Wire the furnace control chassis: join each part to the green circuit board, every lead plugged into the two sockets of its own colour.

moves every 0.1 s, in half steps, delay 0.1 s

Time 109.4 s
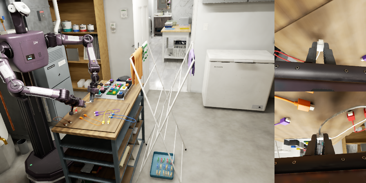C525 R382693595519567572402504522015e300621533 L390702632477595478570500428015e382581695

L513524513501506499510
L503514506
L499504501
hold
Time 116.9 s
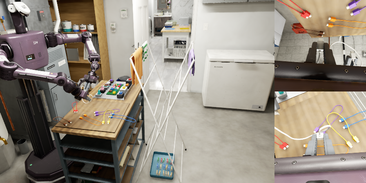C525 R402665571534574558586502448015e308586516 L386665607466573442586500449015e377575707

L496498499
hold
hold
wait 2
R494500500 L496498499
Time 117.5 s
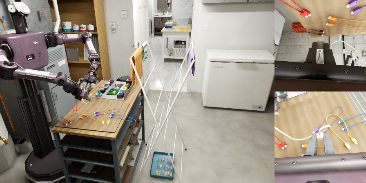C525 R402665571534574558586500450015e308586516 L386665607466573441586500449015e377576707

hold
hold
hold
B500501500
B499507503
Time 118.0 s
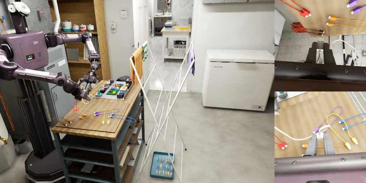C525 R402665571534574558586500450015e308586516 L386665607466573441586500449015e377576707

B499514506
B498522509
L501500507 B497529512
B496536516
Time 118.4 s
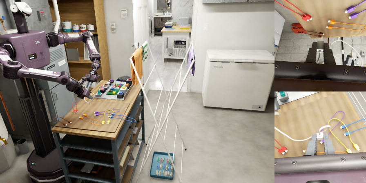C525 R406665579533573559587500451015e311586522 L388665615467573441587500451015e378576714

B496542518
B496547520
B495552521
B494554523
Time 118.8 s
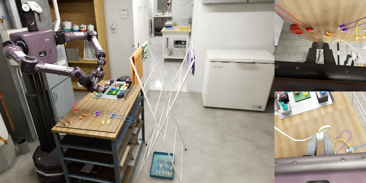C525 R417665606529574561590501457015e324586540 L398665640470573439590500456015e380576736

B494556524
B494557525
B493557525
B493557525
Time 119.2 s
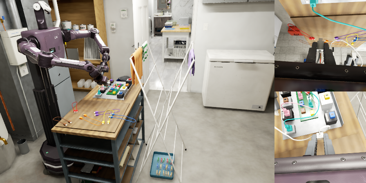C525 R428665645524574563593500464015e342586574 L406665677476573436593500464015e381575775

B494556524
B495554523
B495551522
B495546520
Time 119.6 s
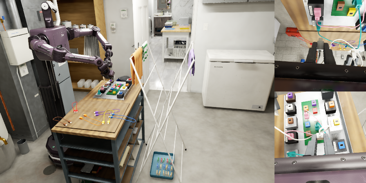C525 R434664674520574565595500470015e353586596 L410664705480573435595499470015e380576798

B496541518
B497536515
B497529512
R494496494501500499500 B497522509
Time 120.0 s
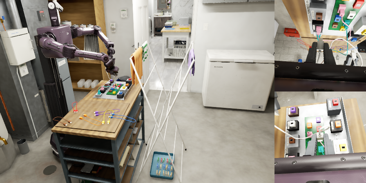C525 R440665702516574565597500476015e364586622 L414665731483573434597500475015e377576824

B498515506
B500508503
hold
hold
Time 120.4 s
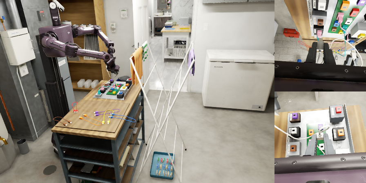C525 R440665707516574566597500477015e365586627 L414665737484573434597500476015e377576829

hold
hold
hold
hold
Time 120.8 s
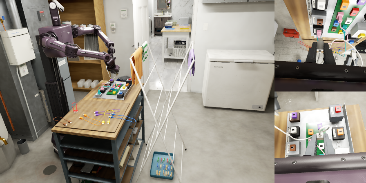C525 R440665707516573566597500477015e365586627 L414665736484573434597500476015e376576830

hold
hold
hold
R497502497 L497500497
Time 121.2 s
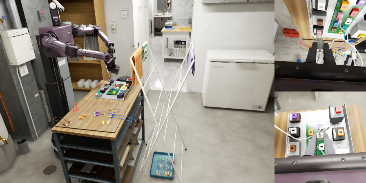C525 R440665707516574566597500477015e365586627 L414665736484573434597500476015e376576830

R494516497 L494512497
R491536497 L493526496
R493554496 L493538493
R493564493 L493548493501498501500
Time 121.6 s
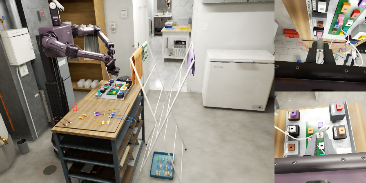C525 R439671707515574566597500477015e365588628 L413669736484573434597500476015e377577829

R493566493 L494552492
R493562496 L494552494
R494548497 L494542497501500499500
R494534497 L496530499
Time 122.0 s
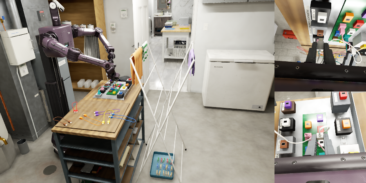C525 R439686706515573566597500477015e365597633 L413682734484573434597500477015e381583824

R497516497 L497516500
R496504499499500499500
hold
hold
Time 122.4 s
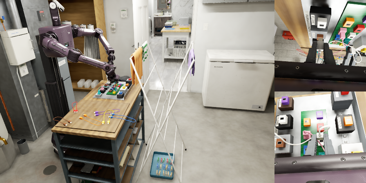C525 R439688706516574566597499477015e365598634 L413684734484574434597500477015e381584824

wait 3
R497498500
hold
R497498500 L497498500
hold
hold
R497514497 L499516499
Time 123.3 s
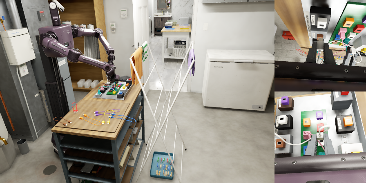C525 R439688706516574566597499477015e366598634 L413684735484574434597500477015e381584824

R499530499503500500500 L499532499497500500500
R497536500 L496538499
R497534500 L499534499
R496526499 L499526499
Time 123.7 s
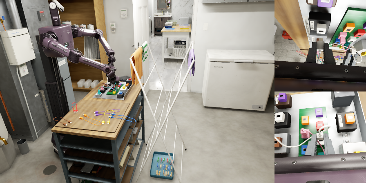C525 R439694706516573567597500477015e366601637 L413690735484573433597500477015e382587822

R496516499 L497516497
R497510497 L496510499
R497508497 L497508500
R496510499 L497510500
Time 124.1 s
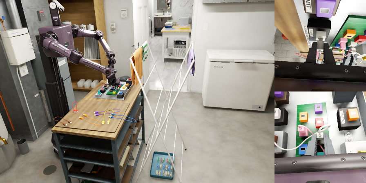C525 R439698706516573566597500477015e366603640 L413694734484573433597500477015e383589820

R496512499 L497512500
R497512500499500501500
hold
hold
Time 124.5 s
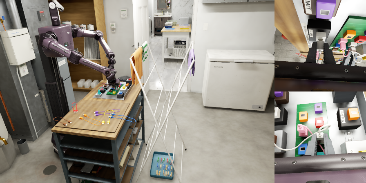C525 R439699706516572567597500477015e366604642 L413694735484572432597500477015e383590819

R496506499503500500500 L497518497
R496506499504500499500 L496526496500500500500
L496530496503500500500
L496534493
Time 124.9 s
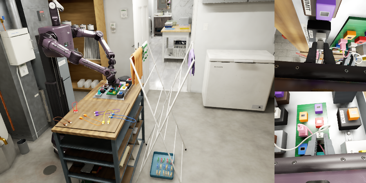C525 R439699706516571568597499477015e365605642 L413695735484571432597500476015e383591819

R497514503497500503500 L496528496507500499500
R499524504 L496526496
R497530506494500503500 L497514497504498499500
R499532507 L497502500501498501500
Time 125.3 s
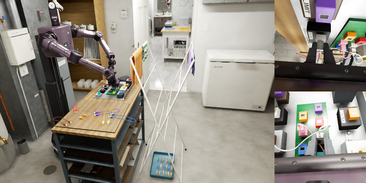C525 R439700706516571568597499477015e366606644 L413696734484571432597499476015e383591818

R499528504494500503500 L497500500
R497526503
R497514500496502501500 L497500497
R496504499497502500500 L497500497499502501500
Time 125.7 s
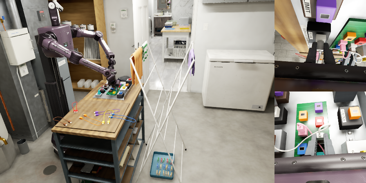C525 R439700706515571568598500478015e366606644 L413696734484572432597499477015e383591819

R496500499
R497500500500500500500
hold
hold
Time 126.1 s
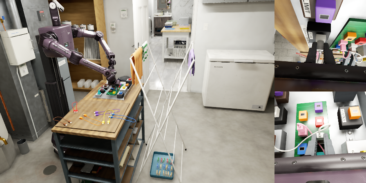C525 R439700706515571568597500478015e366605643 L413696734483571432597500476015e383591819

hold
R497498500 L497496500
R496494499
L497494500
hold
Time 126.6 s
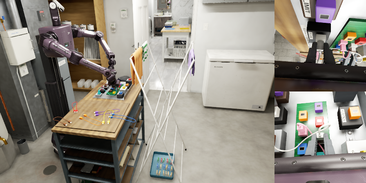C525 R439700706515571568597500478015e365605642 L413696734483571432597500476015e383591819

hold
R496496499 L497498500
R496500499501500499514 L497500500499500501514
hold
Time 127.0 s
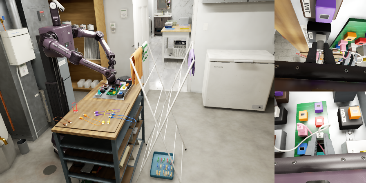C525 R439700706515571568597500478015e365605642 L413696734483571432597500476015e383591819

hold
hold
hold
hold
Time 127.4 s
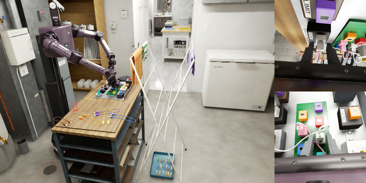C525 R439701706516571569597500478029e365605642 L413696735483571431597500477029e383591819

R496496499 L497496500
R496482493 L499484504
R494464489 L500470508
R494444489 L500450508
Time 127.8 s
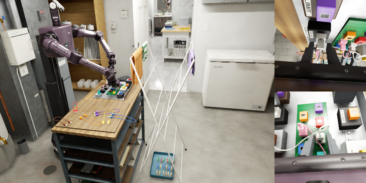C525 R439698705516571569597500478029e365604641 L413694736483571431597501477029e382590820

R493428490 L500434506
R494418492 L499426504
R496414496 L497426503
R497412497 L499424501e487464519
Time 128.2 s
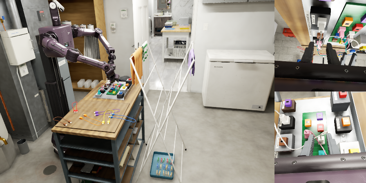C525 R438682703516571568597500477029e364596630 L413680737483571431597500477029e379584826

R497416497 L499426499500500500500e492466514
R499428499 L499438499
R496448499 L497454500
R496470499 L497474497
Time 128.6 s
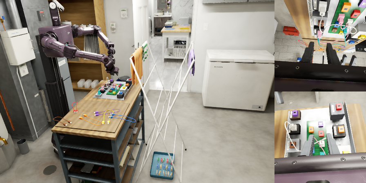C525 R438665703516571568597500478029e363586623 L413665737484571431597500477029e375576831

L497490497
hold
R499500499
hold
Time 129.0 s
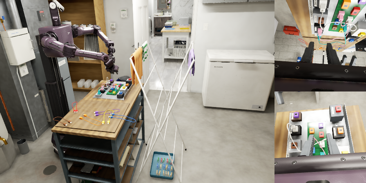C525 R438664703516571569597500478029e363586622 L413664737483571431597500477029e375576831

B500500499
B499498491
B497494477
B495491461
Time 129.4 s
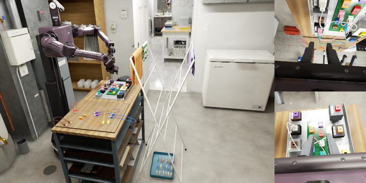C525 R437664699518571568597500475029e359586620 L413664734481570432596500474029e378576828

B493488448
B492485438
B492484433
B491485432
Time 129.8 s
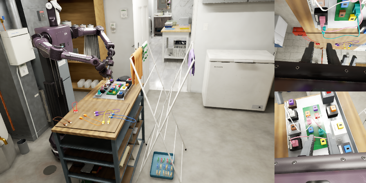C525 R428664672528571565592500460029e342586609 L409664710471571436591500459029e387576813

B491486436
B493487444
B495490456
B496493470
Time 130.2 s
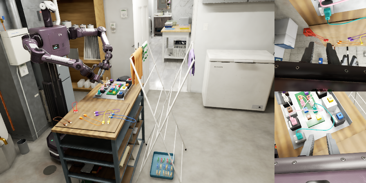C525 R411663643540571558583500444029e314586597 L400663684460571442582500443029e398576788

B498497486
hold
hold
hold
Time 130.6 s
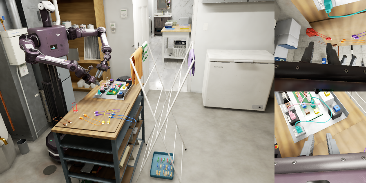C525 R407664638542571557580500441029e305586595 L397664679457571444580500440029e400576781

hold
hold
R486492489497500500500 L490492490506488506500
R477488480492498503500 L487490482513474513500
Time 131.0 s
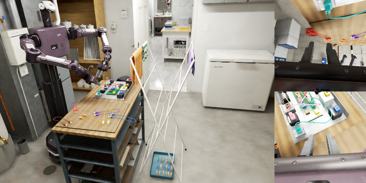C525 R406663638542572556581500441029e305585594 L397663679458571443582503443029e400576781

R470492471486498503500 L486494475517462520500
R467496465486498503500 L483498469520454525500
R463500464486498503500 L480502466521450527500
R464500462486496503500 L478502465521450527500
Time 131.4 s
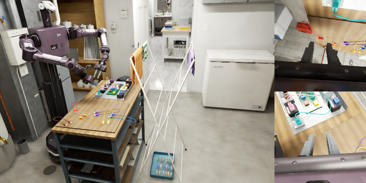C525 R400662630539578549581495442029e301580591 L394663673464572441593525474029e400578780

R464502462486496503500 L478504465519450527500
R466502464486498503500 L478506465517450528500
R464504465486498503500 L478506465516450530500
R464502465486496503500 L480506463514450528500
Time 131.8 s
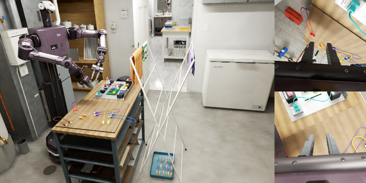C525 R393663622537584541583491445029e296577588 L390664665471573438588546514029e401582776

R464504465486496503500 L478508465514450528500e508512472
R466504464486496503500 L478508465513448530500e507516470
R466504464486496503500 L480508463513448530500
R466504464486498503500 L478510465512450531500
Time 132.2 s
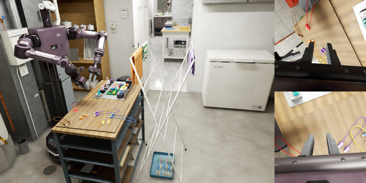C525 R387664615534588534585487448029e293574587 L387666657478574436567559545029e402584772

R466504464486498503500 L478510465510450530500
R466504464486496503500 L478510465509450528500
R466504466487496502500 L477510463507450530500
R467504465487496502500 L478512462506448531500
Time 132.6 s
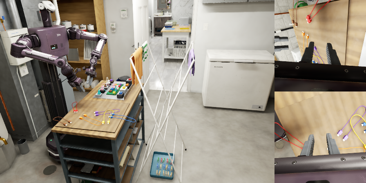C525 R379665605532592524586483452029e287571585 L382669648486574434525567570029e403592764

R467506465486496503500 L477512461505448532500
R467504465486496503500 L478510462503450531500e495530462
R467504465487496502500 L478512462502450533500
R469504466487496502500 L477514463502450533500
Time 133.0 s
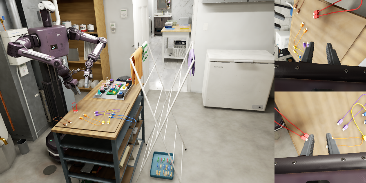C525 R373667598530594516588480456029e284570584 L378672640493574433485566574029e402598759

R467506465489496503500 L476514462502450533500
R467506465489496503500 L477514461499450533500
R467504465487496502500 L477516461498450534500
R469504466487496502500 L477518463498450534500
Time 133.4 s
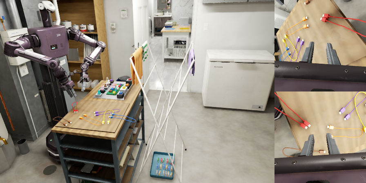C525 R366668589528596508589477462029e278569583 L373676630501573431438555557029e397609749

R469506466487496502500 L477516461496452533500
R469506466487496502500 L477518461495452531500e467542462
R469506466489496503500 L477520461493450533500e463542464
R469506466489496503500 L477522461492452534500
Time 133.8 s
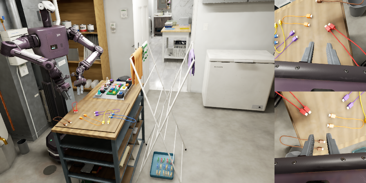C525 R360670582527596501591475466029e274568583 L369680621508572431413540531029e392617743

R470506465487496502500 L474526461492452534500
R471508466489494500500 L476528459490452533500
R471510469490494502500 L476534462489454531500
R473510471490496502500 L478538465489458528500
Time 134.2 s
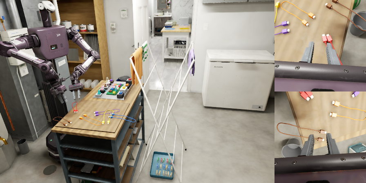C525 R354672573527596494592473472029e270568582 L364686612516570430401516494029e381627736

R481512479493498501500e497498500 L483540475492470523500
R489512489494498500500e506498500 L490538485494482514500
R496504496 L497522494497492506500
L499506501
